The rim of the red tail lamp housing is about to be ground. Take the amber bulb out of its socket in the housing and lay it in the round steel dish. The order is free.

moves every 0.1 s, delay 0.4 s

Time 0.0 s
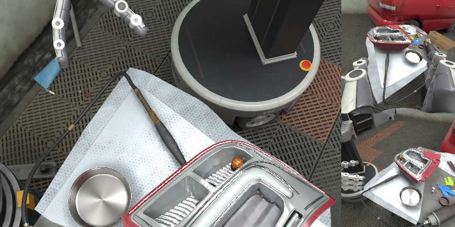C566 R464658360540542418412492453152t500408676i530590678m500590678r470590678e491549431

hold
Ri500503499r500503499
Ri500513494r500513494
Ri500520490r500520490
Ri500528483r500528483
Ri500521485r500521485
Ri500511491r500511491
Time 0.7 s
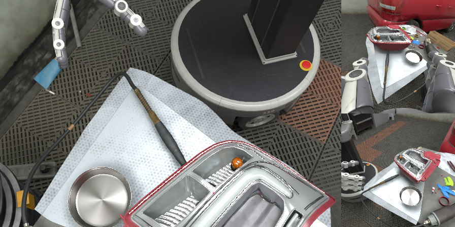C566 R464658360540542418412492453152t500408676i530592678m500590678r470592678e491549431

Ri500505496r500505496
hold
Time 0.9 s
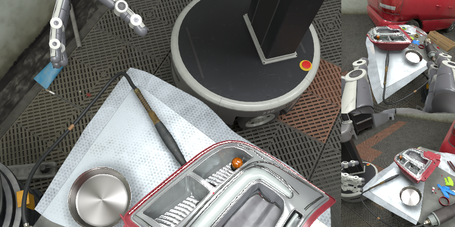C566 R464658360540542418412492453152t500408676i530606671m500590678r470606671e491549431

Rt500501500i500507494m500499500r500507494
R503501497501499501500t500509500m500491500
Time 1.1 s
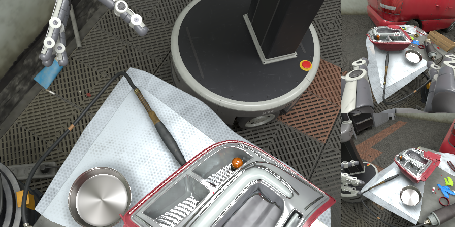C566 R464658360540542418412492453152t500407676i530619662m500590678r470619662e491549431

R509502493502498502500t500512500m500488500
R515504488503498503500t500511499m500489499
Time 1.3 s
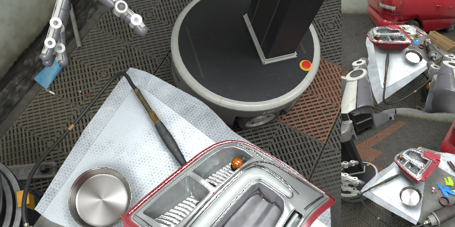C566 R464658360540542418412492453152t500407676i530619662m500590678r470619662e491549431

R520506485504497503500t500509499m500490499
R524506482505496504500t500507500m500489500
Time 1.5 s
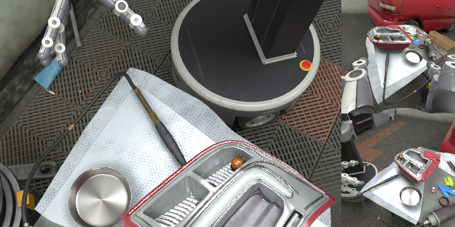C566 R464658360540542418412492453152t500408676i530622660m500590678r470622660e491549431

R527507479505496505500t500507500m500488500
R529507478504496504500t500507500m500488500
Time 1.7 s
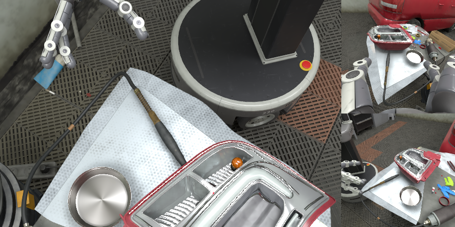C566 R466659359540543419413491452143t500415677i530624657m500581679r470624657e492548430

R528506478503497503500t500507500m500488500
R528507479503497503500t500508500m500488500
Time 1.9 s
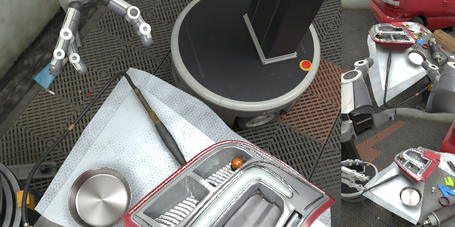C566 R470660355541546422414491450131t500421676i530625657m500575678r470625657e494547428

R529507479503497503500t500508499m500488500
R529506479502498502500t500509500m500488500
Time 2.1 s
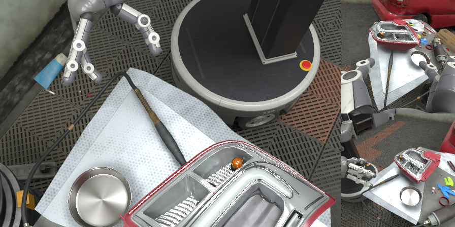C566 R478663349542552425417490446117t500426676i530625657m500566678r470625657e498545424

R529506479501499501500t500509500m500488500
R528507479501499500500t500510500m500488500e511500484
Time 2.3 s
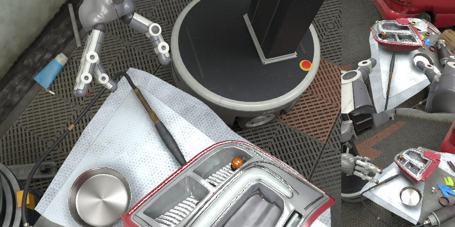C566 R482664346543553427418489444108t500429676i530625657m500561678r470625657e500544421

R528507479501499500500t500510500m500488500
R528507479t500510500m500488500
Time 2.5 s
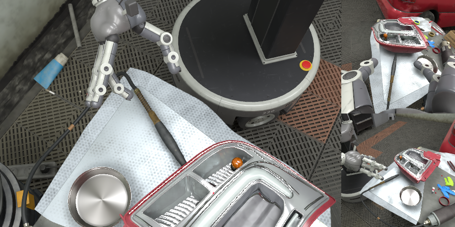C566 R490666340543556430420489442094t500434676i530625657m500551678r470625657e503543418

R528507480500500500500t500510500m500488500
R529508479t500511500m500494500
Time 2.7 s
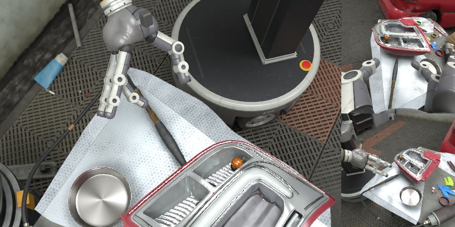C566 R497667335544557430420489441082t500439676i530625657m500544678r470625657e505543416

R529509479t500512500m500495500
R529509480t500512500m500496500
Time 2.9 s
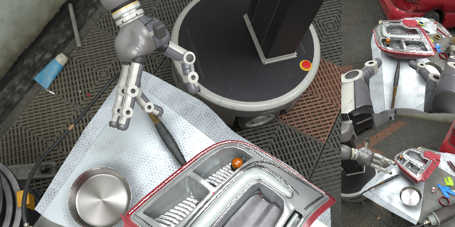C566 R501669331544557431421490440072t500444676i530625657m500539678r470625657e507543412

R528510480501500500500t500512500m500497500
R528510479501499501500t500513500
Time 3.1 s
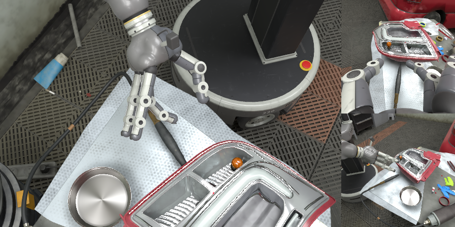C566 R507670327545557431421490440059t500449676i530625657m500532678r470625657e509544409

R528511479501499502500t500503499m500495499
R526512482501499502500t500507498i500497503m500486496r500497503
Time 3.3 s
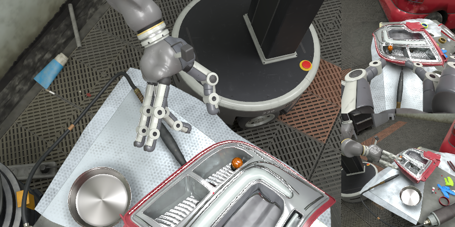C566 R514672322545557431421490440050t500455676i530625657m500529678r470625657e510545406

R523511484502500502500t500503499i500499500m500498499r500499500
R519511486502500503500t500508498i500498502m500494498r500498502
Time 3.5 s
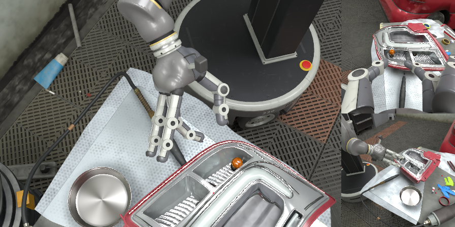C566 R522675316545558432421490439039t500464676i530625657m500526678r470625657e512546403

R516510488501499503500t500502501i500502498m500508502r500502498
R512508491501499502500
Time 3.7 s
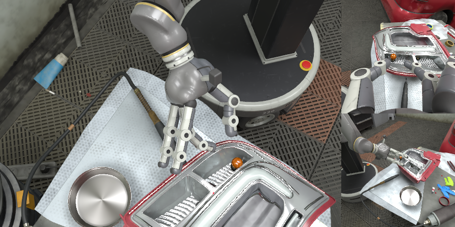C566 R528678312545559433422490439033t500468676i530625657m500524678r470625657e514548399

R508506494501500501500m500507502
R505504497501500501500i500503497r500503497
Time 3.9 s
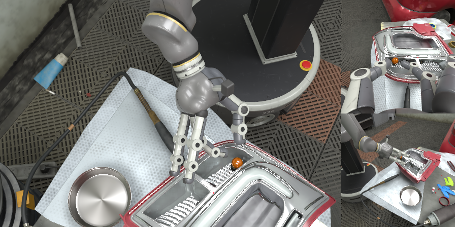C566 R533680308544561434422490438025t500470675i530622659m500519676r470622659e515549395

R502501499
hold
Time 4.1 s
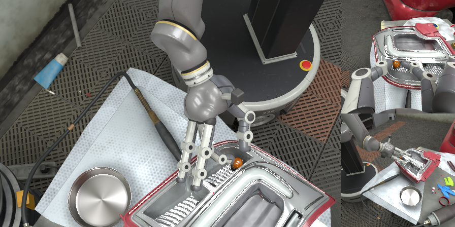C566 R536683306544562435423489437025t500473675i530624658m500521677r470624658e517550393

hold
R499501500
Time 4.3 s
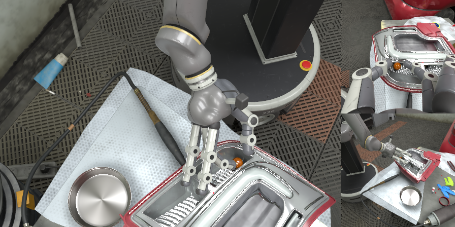C566 R537684305544563436423489437030t500472676i530621660m500525678r470621660e518551391

R497506500
R495511500
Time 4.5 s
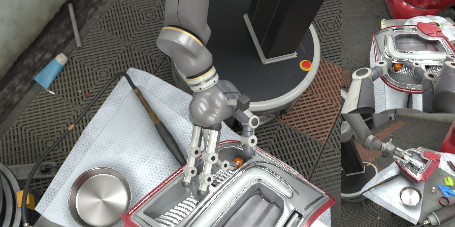C566 R538684304543563436423489437030t500472676i530622660m500525678r470622660e518551391

R496513500
R499512500
R500508500
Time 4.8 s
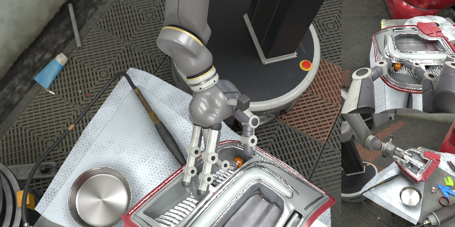C566 R537684304543563436423489437030t500472676i530622659m500525678r470622659e518551391

R500505500t500504500i500503497m500496500r500503497
R500504500t500505500
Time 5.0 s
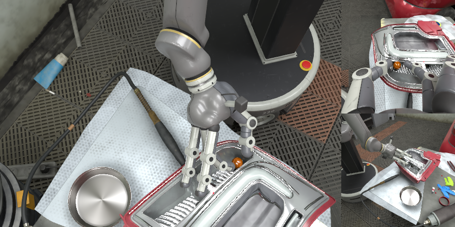C566 R536687304543563436423489437030t500472676i530622659m500525678r470622659e517553390

R501503499t500505500m500495500
Rt500500499i500503497m500495500r500503497
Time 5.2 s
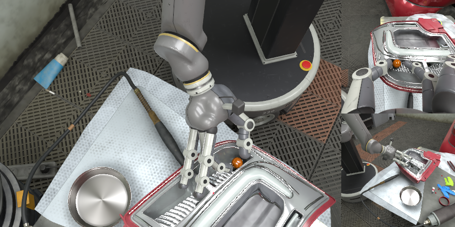C566 R536689304543563436423489437030t500472676i530622659m500525678r470622659e516556389

Rt500499500m500495500
Rt500503499m500497499
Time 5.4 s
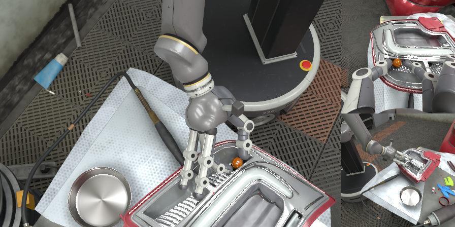C566 R536691304543563436423489437029t500472676i530622659m500525678r470622659e516557388

R500499500t500509498i500501499m500492497r500500499
R500498500t500513496i500497503m500486494r500496503
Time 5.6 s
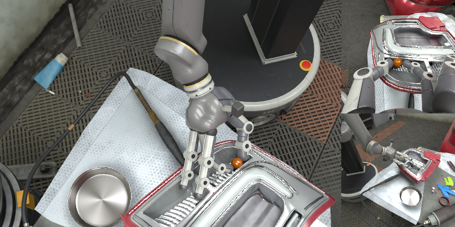C566 R536691304543563436423489437023t500475676i530621660m500522678r470622660e515557388

R500497500t500513496i500493505m500485494r500493506
R500494500i500492506m500484493r500493505
R500491501t500512496i500492506r500494504
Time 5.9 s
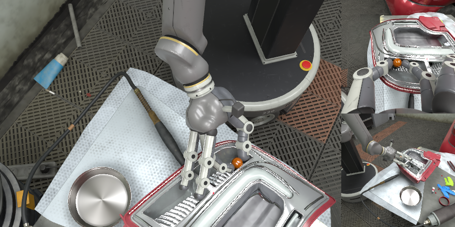C566 R536691304543563436423488437021t500474676i530621660m500519678r470621660e515557388

R499485502t500508498i500492505m500489496r500495503
R499480502t500505499i500494504m500493498r500493504e509485508
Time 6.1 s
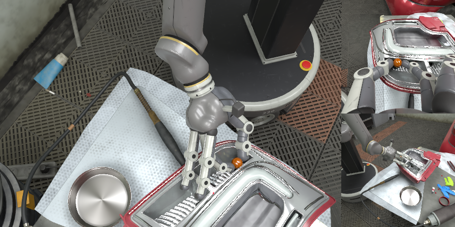C566 R536691304543563436423488437019t500476676i530619662m500519678r470618662e516557388

R498476502i500497502r500493504
R498477503i500496502r500494504
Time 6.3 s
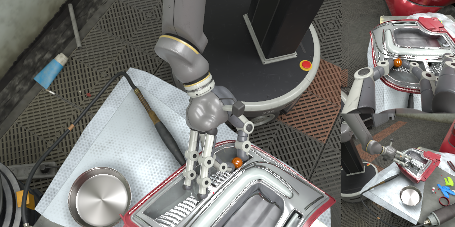C566 R536690304543563436423488437019t500477676i530614666m500519678r470613666e516556388

R498486502i500498501r500495503
R500496501500499500500
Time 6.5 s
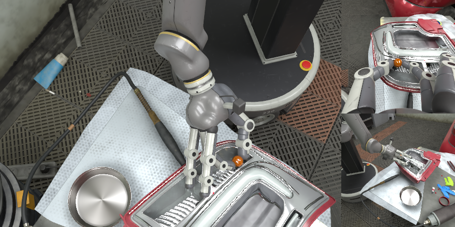C566 R536687305543563436423488437019t500477676i530610669m500519678r470610669e517554390

Ri500498501r500499500
hold
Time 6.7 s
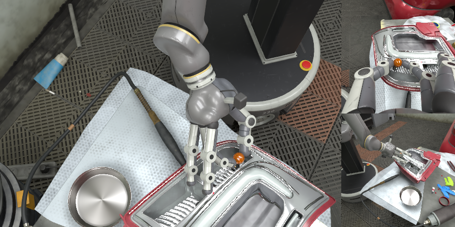C566 R536683305543563436423489437019t500476676i530607671m500519678r470607670e519550392

R498499500500501500500r500499500
R489497498500505500500i500498501r500497501
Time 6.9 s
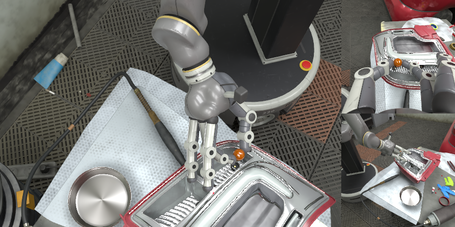C566 R535678306543563436423488437020t500476676i530604672m500519678r470603673e520547394

R478494497499509500500
R466493497499512500500
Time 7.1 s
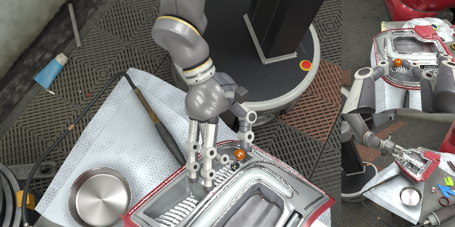C566 R535678305543563436423488437020t500476676i530604672m500519678r470601674e520547394

R457493496499515500500
R452494494499515500500t500506498i500498501m500492497r500499500
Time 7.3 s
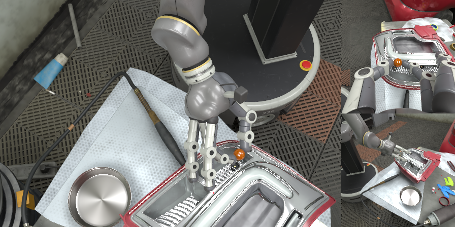C566 R535678305543563436423488437020t500476676i530603673m500519678r470601673e520547394

R450496494499515500500t500508497m500490496r500498501
R449499495499515500500t500506498i500497501m500492497r500498501
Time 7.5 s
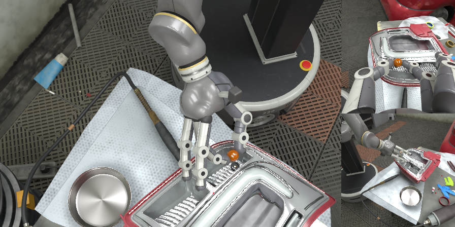C566 R530677305539563433419488442020t500476676i530602673m500519678r470598675e520546395

R450501495498515500500t500507497i500497501m500490496r500498501
R450504494498515500500t500508497i500497501m500488495
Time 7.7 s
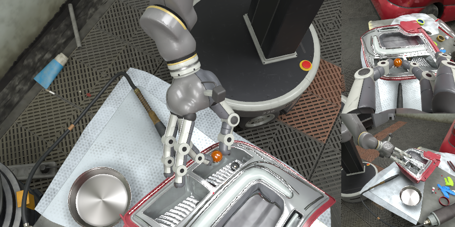C566 R521675304531563428413488452020t500476676i530601674m500519678r470598675e519545397

R450506493499515500500t500509497i500497501m500486495
R451510493499515501500t500510497m500485494
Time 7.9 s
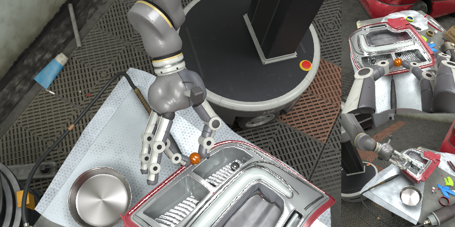C566 R510674302523562425408488462019t500477676i530600674m500519678r470597675e517546398

R453513493499515501500t500511496m500483493
R457517493499516501500
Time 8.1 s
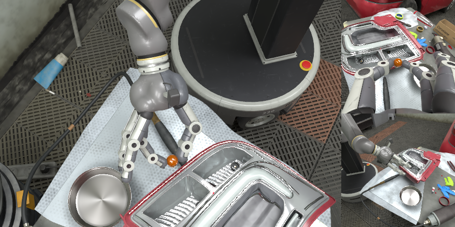C566 R498674301515561422405488472019t500477676i530598675m500519678r470596676e515547398

R460520492499517501500
R467524491499518501500
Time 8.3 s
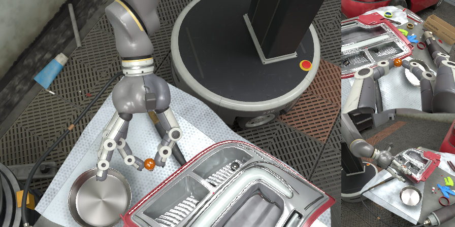C566 R490675300509561421403488480019t500477676i530597675m500519678r470595676e513550397

R474527491499517501500
R483528492499514502500
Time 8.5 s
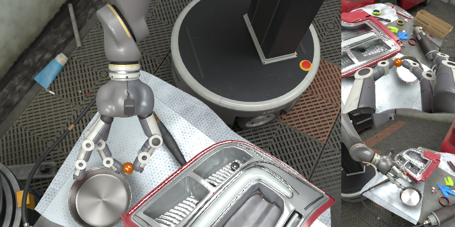C566 R476679298498560420401488494019t500477676i530595676m500519678r470595676e511553394

R490528493499510502500
R496524494500506501500
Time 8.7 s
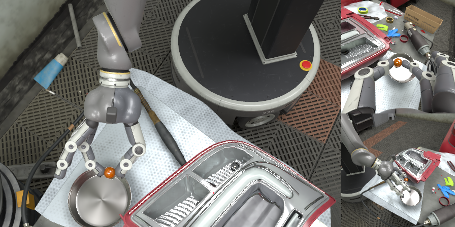C566 R467683297488560421401488506018t500477675i530595676m500519677r470595676e510558391

R500519495
R501510497
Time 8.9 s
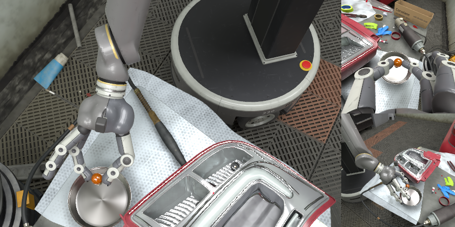C566 R461689295478559422402488519018t500477675i530595676m500519677r470595676e511563385

Rt500508498i500499500m500488496r500499501
R501500500t500505499m500493498
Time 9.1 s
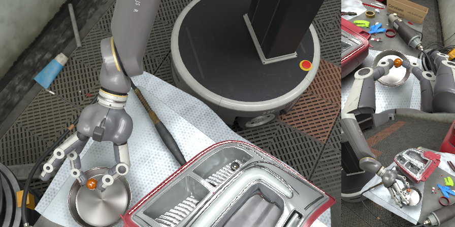C566 R458695294472558424404487526018t500477675i530595676m500519677r470595676e513569380

Ri500501500r500501500
R501500501t500505499i500503499m500494498r500502499
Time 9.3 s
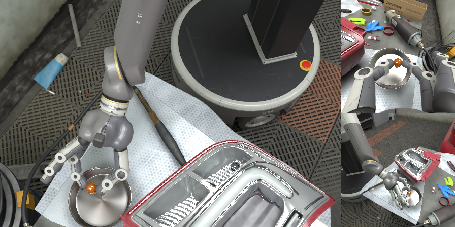C566 R457699292470559425405487528018t500477675i530595676m500519677r470595676e514573378

R506500502t500504499i500506498m500495499r500505497
R510502503t500503499i500508496m500496499r500508496
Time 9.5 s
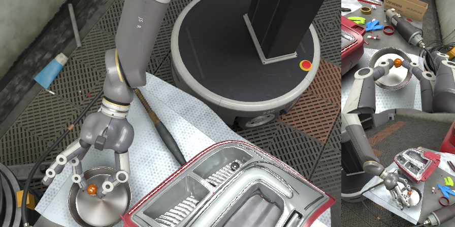C566 R457700292470558425405487528019t500477676i530595676m500519677r470595676e514574377

R508510501502500499500i500509495r500509495
R502518498505500498500i500508495r500508495
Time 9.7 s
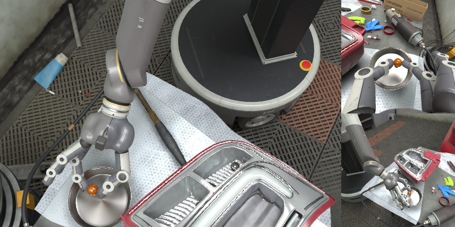C566 R458700292470558425405487528020t500477676i530595676m500520678r470595676e514574377

R499519497506500498500i500506496r500506496
R499513498507500498500i500504498r500505497
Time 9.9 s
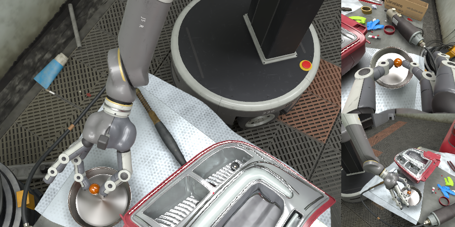C566 R459700293470559425405487528020t500477676i530599675m500520678r470598675e515573377

R499507495507500497500
R496503491506500497500
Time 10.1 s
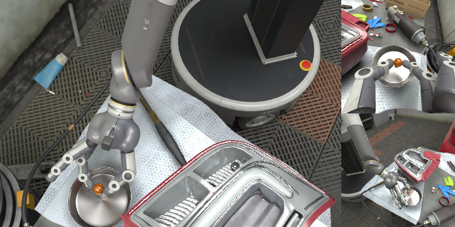C566 R461703293470561426405487528020t500477676i530604672m500520678r470604672e516574376

R495503489506500498500
R496504489505500498500
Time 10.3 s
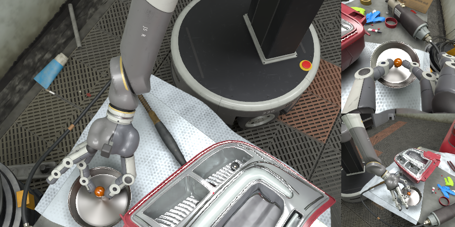C566 R460707292471563428405487527020t500477676i530607670m500520678r470607670e515576375

R496505490504500498500
R496504492t500502500i500501499m500497499
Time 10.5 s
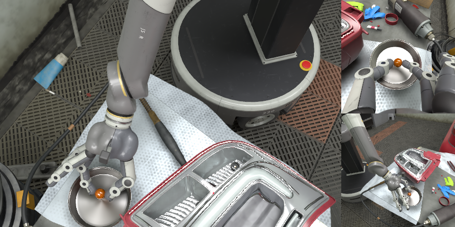C566 R460709291473568432404488527020t500477676i530609669m500520678r470610668e514577376

R498503495t500501500i500501500m500499500
R500502497t500499500i500500501m500502500
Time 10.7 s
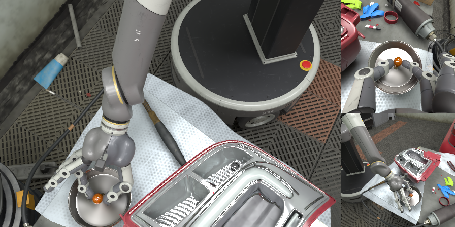C566 R459710288474572435404488526019t500477676i530609669m500520678r470610668e512578377

Rt500497500i500499501m500504500
Rt500495500i500499500m500505500
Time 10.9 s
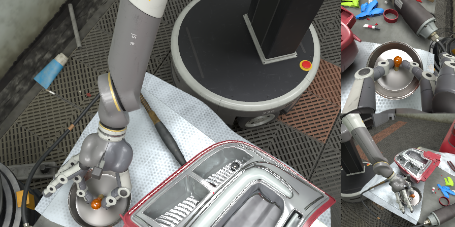C566 R458710286474573437404489526019t500477676i530609669m500519678r470610668e509580377

Rt500495500i500509493m500506500r500507496
Rr500511493
